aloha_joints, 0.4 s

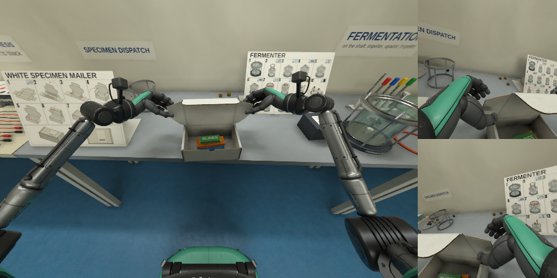R joints 31 29 -8 101 62 -59 34, 599 -151 986, 13 79 -60, 99 -8 11, 46, tips 15 16 124, 21 77 125, 4 77 125, -12 78 122, -27 80 109. L joints 29 46 -19 112 57 -44 56, 577 145 988, 23 -77 -59, -97 -19 -14, 46, tips 15 -16 124, 21 -78 125, 4 -77 125, -13 -78 121, -27 -80 110. Torso joints 243. Base. Head 0 40. Camera 139 0 1295, 68 0 -73, 0 -100 0
[0.502, 0.803, -0.334, 1.948, 0.994, -0.766, 0.985, 0.48, 0.015, -0.016, 0.124, 0.021, -0.078, 0.125, 0.004, -0.077, 0.125, -0.013, -0.078, 0.121, -0.027, -0.080, 0.110, 0.542, 0.510, -0.132, 1.771, 1.084, -1.032, 0.601, 0.48, 0.015, 0.016, 0.124, 0.021, 0.077, 0.125, 0.004, 0.077, 0.125, -0.012, 0.078, 0.122, -0.027, 0.080, 0.109, 0.243, 0.000, 0.000, 0.000, 0.000, 0.698]

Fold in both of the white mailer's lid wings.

[0.505, 0.802, -0.341, 1.942, 1.014, -0.755, 0.956, 0.33, 0.015, -0.023, 0.124, 0.021, -0.070, 0.125, 0.004, -0.068, 0.125, -0.013, -0.072, 0.121, -0.027, -0.074, 0.110, 0.531, 0.509, -0.129, 1.785, 1.083, -1.024, 0.596, 0.33, 0.015, 0.022, 0.124, 0.021, 0.068, 0.125, 0.004, 0.069, 0.125, -0.012, 0.068, 0.122, -0.027, 0.071, 0.109, 0.243, 0.000, 0.000, 0.000, 0.000, 0.697]
